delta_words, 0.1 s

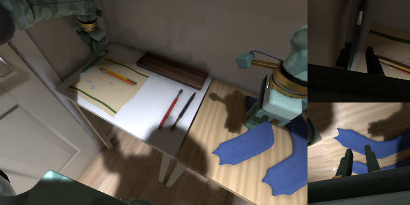R 244 315 178, 1 100 -1, 50 0 87, 26. L -267 399 578, -15 98 10, 87 18 -46, 31. Base. Head 19 54. Camera 1256, 0 81 59, 100 0 0

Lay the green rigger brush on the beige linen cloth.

R right 0 L left 10 away 7 ccw 1 B500500500
